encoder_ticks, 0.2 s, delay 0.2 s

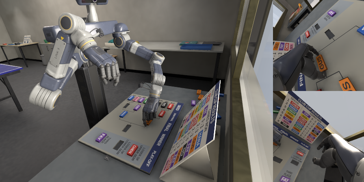R joints 71 71 -35 114 70 -114 21, 400 -351 334, 0 0 -100, 100 -1 0, 17, tips 15 24 124, 15 69 125, 7 43 74, -10 40 66, -22 39 60. L joints 6 61 -87 68 83 -49 -36, 445 -131 14, 0 0 -100, 0 100 0, 43, tips 15 -7 125, 15 -87 126, 6 -43 68, -10 -42 61, -22 -40 55. Torso joints 556. Base. Camera 756 -749 546, -47 77 -44, 87 49 -7
2851,2861,1650,3349,2850,753,2284,17,15,24,124,15,69,125,7,43,74,-10,40,66,-22,39,60,2117,2743,1054,2820,2992,1486,1636,43,15,-7,125,15,-87,126,6,-43,68,-10,-42,61,-22,-40,55,556,0,0,2048

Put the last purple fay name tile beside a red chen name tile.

2851,2860,1649,3351,2849,753,2285,17,15,25,124,16,68,125,7,44,74,-10,40,66,-21,40,59,2153,2772,1057,2848,3016,1456,1631,46,15,-5,125,15,-88,126,6,-43,73,-10,-42,63,-21,-39,58,557,0,0,2048
